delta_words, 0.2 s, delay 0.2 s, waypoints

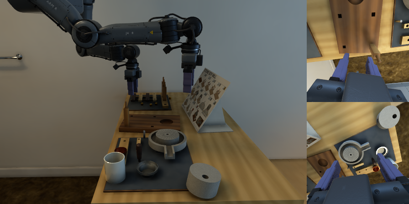R 131 214 824, 0 100 0, -24 0 -97, 94. L -111 332 1163, 0 100 0, -31 0 -95, 44. Base. Camera 528, 0 32 95, 100 1 0

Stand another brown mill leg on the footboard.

R right 1 L right 24 away 44 cw 9 B500500500
